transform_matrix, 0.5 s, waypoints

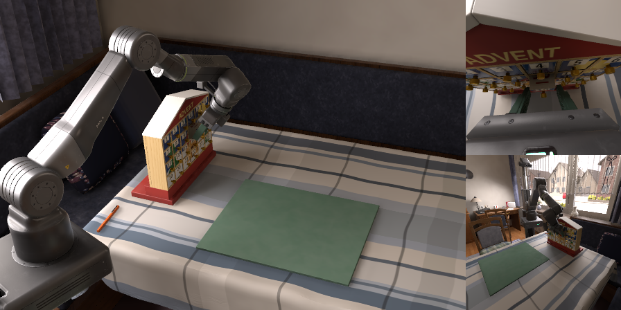R 692 83 172, -20 54 -82, 94 34 0, 53. Base. Camera -463 -1225 1134, 60 61 -52, 69 -72 -5
matrix: -0.282 0.939 -0.196 0.692 0.768 0.344 0.540 0.083 0.575 0.002 -0.818 0.172; gripper: 0.053
base: 0.000 0.000 0.000

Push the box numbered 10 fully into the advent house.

matrix: -0.281 0.940 -0.194 0.696 0.769 0.341 0.541 0.070 0.574 0.002 -0.819 0.172; gripper: 0.049
